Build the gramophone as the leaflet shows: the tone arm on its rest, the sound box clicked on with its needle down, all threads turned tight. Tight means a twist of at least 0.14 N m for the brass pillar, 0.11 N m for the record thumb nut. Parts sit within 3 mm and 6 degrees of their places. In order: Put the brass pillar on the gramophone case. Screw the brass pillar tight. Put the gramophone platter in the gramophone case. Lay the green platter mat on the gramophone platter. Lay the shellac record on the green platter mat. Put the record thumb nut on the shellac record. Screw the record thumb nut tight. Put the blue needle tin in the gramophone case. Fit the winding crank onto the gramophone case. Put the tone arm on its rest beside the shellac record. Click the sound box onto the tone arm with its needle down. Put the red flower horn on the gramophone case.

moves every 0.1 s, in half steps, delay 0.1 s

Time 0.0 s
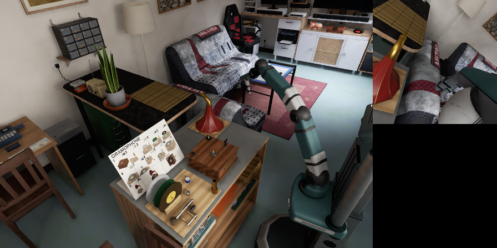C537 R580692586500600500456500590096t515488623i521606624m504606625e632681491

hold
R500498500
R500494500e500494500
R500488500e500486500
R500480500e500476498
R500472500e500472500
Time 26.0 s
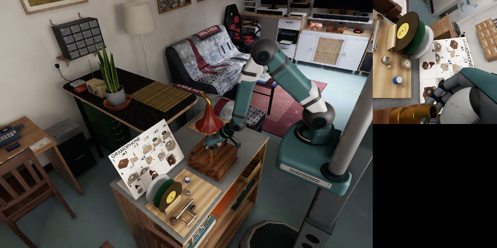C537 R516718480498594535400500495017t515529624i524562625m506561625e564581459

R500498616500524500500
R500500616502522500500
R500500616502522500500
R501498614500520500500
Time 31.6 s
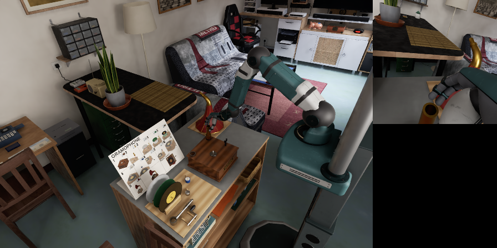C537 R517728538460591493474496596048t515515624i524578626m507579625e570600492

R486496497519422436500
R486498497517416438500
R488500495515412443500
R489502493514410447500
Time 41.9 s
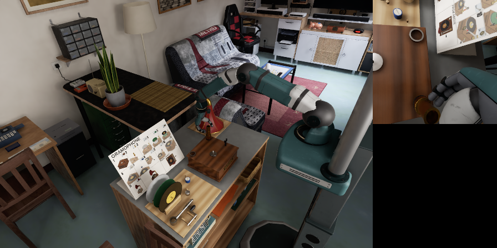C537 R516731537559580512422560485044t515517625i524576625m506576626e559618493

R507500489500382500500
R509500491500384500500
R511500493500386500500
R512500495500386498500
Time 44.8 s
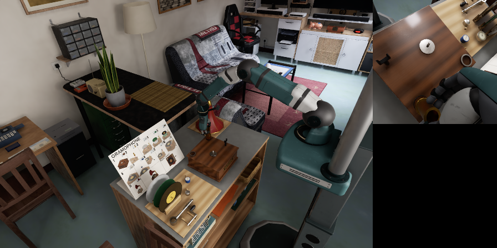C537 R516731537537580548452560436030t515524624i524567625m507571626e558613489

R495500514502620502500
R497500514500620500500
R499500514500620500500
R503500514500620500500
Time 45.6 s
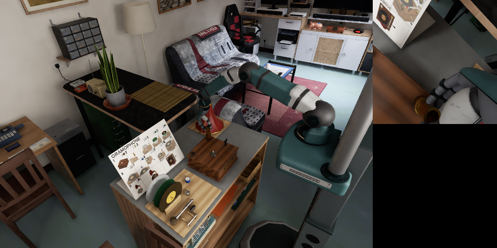C537 R516731538541581457444559558030t516523624i524566625m507570626e562618496

R512498505498618498500
R512498501498618498500
R514498499498616498500
R512500497498614498500m499487494
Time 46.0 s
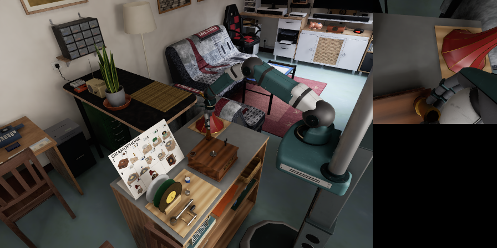C537 R517731539494580441507560580030t515523624i524566625m507571626e566613497

R511500493498612498500
R509498491498612500500
R507500489498610500500
R505500490498608498500
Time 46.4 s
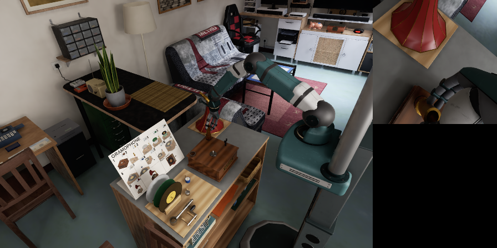C537 R517731538452580464563560549030t515523624i523566625m506570625e567607495

R503498488498606498500
R499498488500604500500
R497500490500600500500
R497500490500584500500t501510498i500496499m500494498
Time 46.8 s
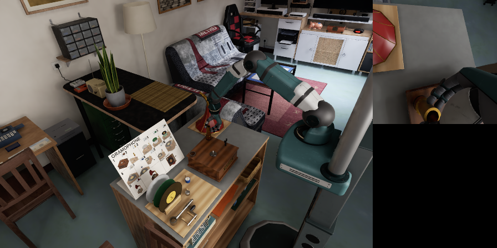C537 R517731538440580507579560491030t515523624i524567625m506570624e566604492

R498500494500560500500t500499500i500501500m500500501
R498500498502534502500t500498500i500502500m500502500
Rt500496500i500505500m500505500
R500500500t500495500i500508500m500507500
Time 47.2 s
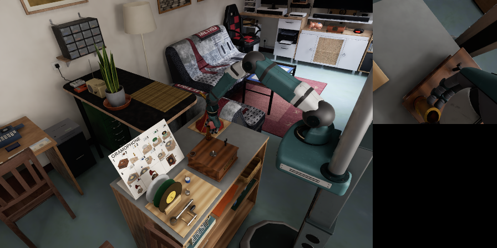C537 R517731537450580532567560457032t515522624i524568625m506570625e564604490

Ri500508500m500505500
Rt500498500
Ri500502500m501500500
hold
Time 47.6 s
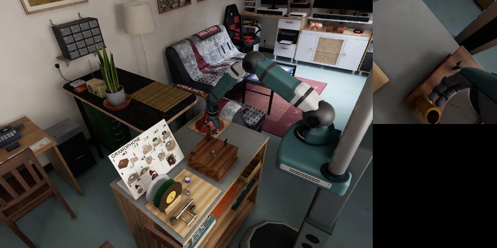C537 R517731537450580533567560456044t515517624i524576625m506577625e564604490

R500500500500492500500i500499500
R502500500500480500500
R502502504500456500500
R503502508500430500500
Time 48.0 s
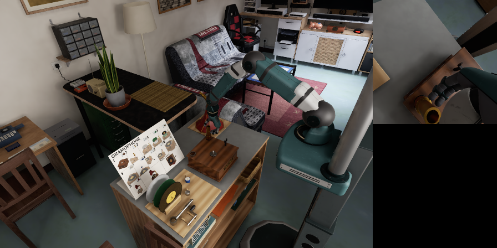C537 R517731537447580530569560461044t515517624i524576625m507576625e564604490

R503500512500410500500
R501500512500400500500
R499500510500394500500
R497500510500392500500
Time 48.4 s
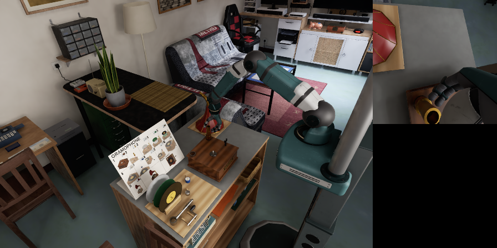C537 R517731538440580495580560506044t515517624i524576625m507576625e566605493

R495500510500392500500
R491500511500390500500
R491500509500386500500
R488500505500386500500
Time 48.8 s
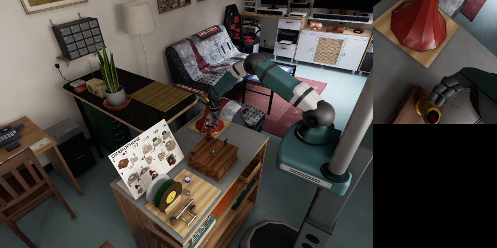C537 R517731538461580454552560561044t515517624i524576625m507576625e567609496

R488500503500386500500
R488498499500384502500
R488500497500382502500
R488500495500380500500
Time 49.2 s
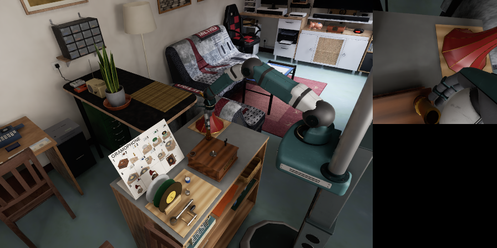C537 R516731538508580440490560579044t515517624i524576625m507576625e565615497

R489500491500378500500
R491500489500378500500
R493500487500380500500
R497500486500380500500
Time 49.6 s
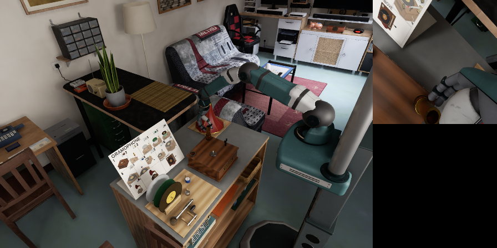C537 R516731538551580467433560543044t515517624i524576625m507576625e561619495

R499498488500380500500
R503498488500380500500
R505500488500380500500
R507500489500382500500
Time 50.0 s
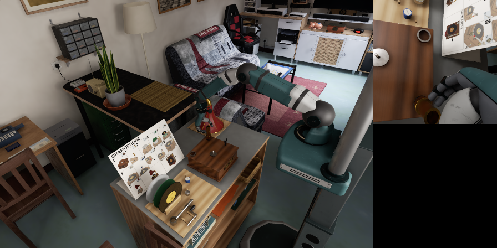C537 R516731537557580518424560477044t515517624i524576625m507576625e559617492

R509500491500384500500
R511500493500386500500
R512500495500386500500
R512498499500388500500
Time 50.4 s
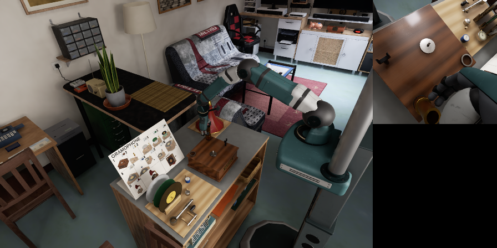C537 R516731537525580555467560428044t515517624i524576625m507576625e559611489

R512500501500392498500
R512500503500396498500
R510500503500414500500t500505500i500496500m500496500
R506500503500440500500
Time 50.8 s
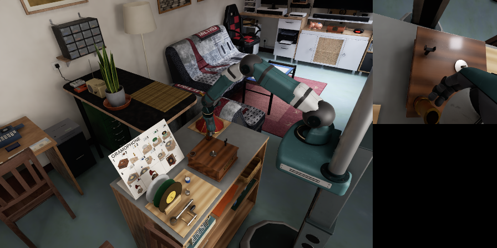C537 R517731537479580556528560425044t515517624i524576625m507576625e561606488

R502500502500466500500m500496500
R500500500500486500500t500499500i500496500m500496500
Ri500497501m500496501
Ri500497501m500496501
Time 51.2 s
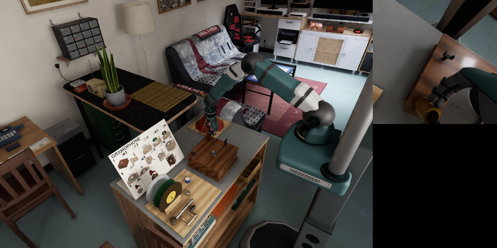C537 R517731537463580548549561437036t515521624i524571625m507571625e563605489

Ri500496500m500501500
Ri500494500
Ri500494500
R498500500500508500500t501507499i499497499m500495499
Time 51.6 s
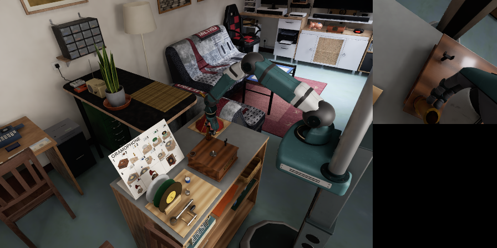C537 R517731537463580548549560437035t515519624i524567626m507570625e563605489

R496498500500520500500
R494500500500544500500t501508499i499497498
R492500499500572500500t501507499i500495499m499495499
R488502499500594500500t501509499
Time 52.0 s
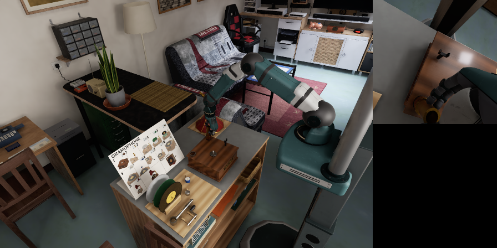C537 R517731537471580553539560430032t515521624i524566625m507570625e562606488

R488502501500606500500m500494498
R488500503502612502500t501511498m500494498
R488502505502614502500t502511498i498494498m500493498
R489502507500614500500t502512497m500492498
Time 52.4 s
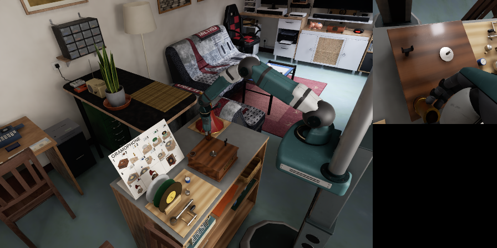C537 R516731537514580558482560422030t514522624i525566625m506569625e559610488

R491500509500616500500t503513497i498493498
R493502513502618502500t503514497
R495500512502618502500t503516496m500491497
R499500514500618500500
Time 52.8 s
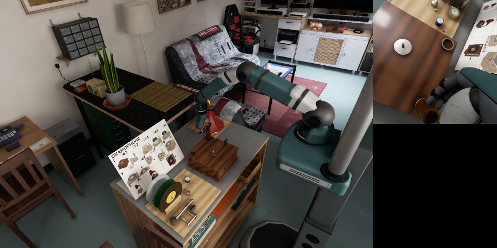C537 R515731537553580529430560461030t515522624i524566625m506569625e558616491

R501500514500620500500t503518496i499491498m500490497
R505500514500622500500
R507500511500622500500t503520495i498490497m500489496
R511500509500622500500
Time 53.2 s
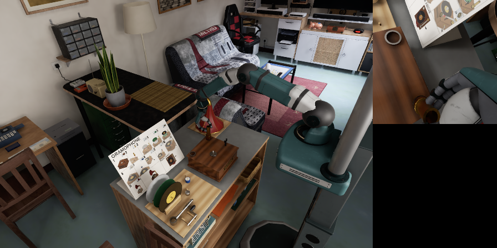C537 R515731538556580479425560529030t515522624i524566625m507569625e561619494

R513500507500622500500
R512500505498620498500
R514500503498618498500
R514500499498616498500
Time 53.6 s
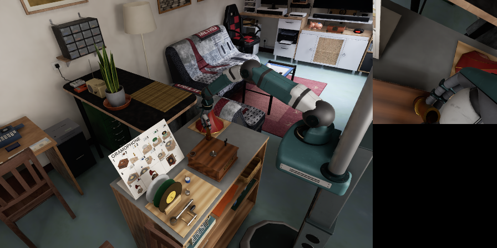C537 R516731539519580444474559576030t514523624i524566625m506569625e564616497

R512500495498614498500
R511500493498614498500
R509500491498612498500
R507500489498612498500
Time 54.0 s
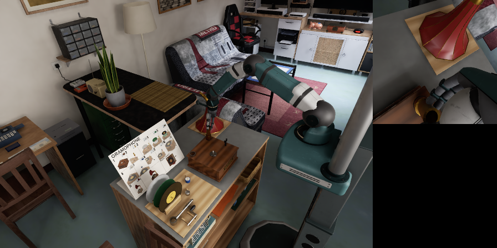C537 R517731539470580448538560570030t514523624i524566625m506569625e567610496

R505500490498610500500
R503500488498608500500
R499500488498608500500
R497500488498604500500
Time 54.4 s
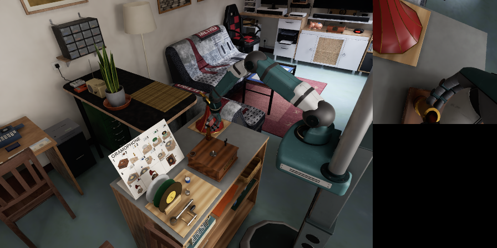C537 R518731538442580484577560522030t515522624i524566625m506569625e567605493

R495500488500600500500
R495500490500584500500t502510498i499495499m500494498
R496500494500558500500t500499500i500499500m500499500
R496500498500534502500t500498500i500502500m500502500
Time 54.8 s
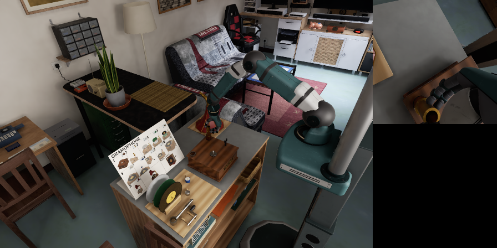C537 R518731537446580525573560466030t515522624i524566625m506569625e565604490

R498500498502514502500t501496500i500505500m500505500
R498500500t501494500i500510500m500507500
Rt501495500i500511500m500506500
Rt500499500i500506500m500503500
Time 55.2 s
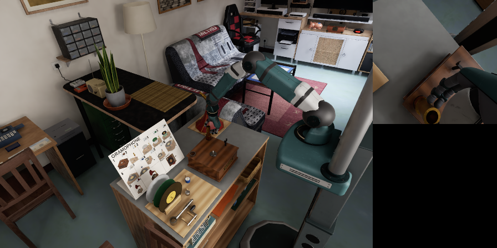C537 R517731537450580533566560456039t515518624i524571625m507574625e564604490

hold
Ri500499500
R500500500500494500500t500501500
R500498502500484500500
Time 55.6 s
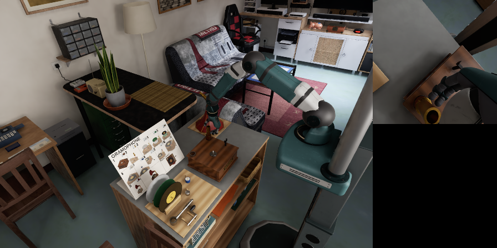C537 R517731537450580533566560456045t515517624i524577625m507577625e564604490

R502498504502466502500
R504496506504444504500
R505496508508424505500
R505494510510408505500
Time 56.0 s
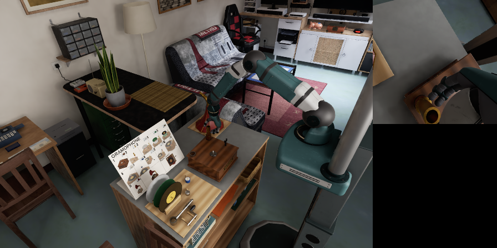C537 R517731537442579521574562474044t515517624i524576625m507577625e565603490

R503494510512398503500
R499492510514396501500
R497492508518396501500
R495494506522396500500
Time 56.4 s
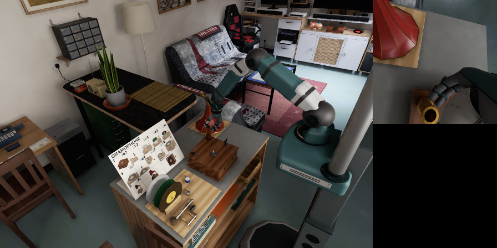C537 R518729538438577484571563533044t515517624i524576625m507577625e568602492

R494496504528398502500
R494496504534402501500
R494496500538402499500
R492498499540402495500
